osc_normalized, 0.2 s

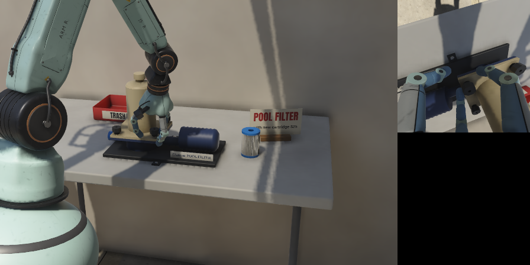R 384 -41 848, 13 22 -97, 51 82 26, 53, tips 0 -36 147, 31 18 146, -31 9 146. Base. Camera -736 -735 1389, 83 41 -38, 44 -90 -1

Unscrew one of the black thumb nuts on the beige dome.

[0.015, 0.070, 0.000, 0.000, 0.000, 0.000, 0.18, 0.000, 0.000, 0.000, 0.000, 0.000, 0.000, -0.005, 0.022, 0.003, 0.000, 0.000, 0.000]
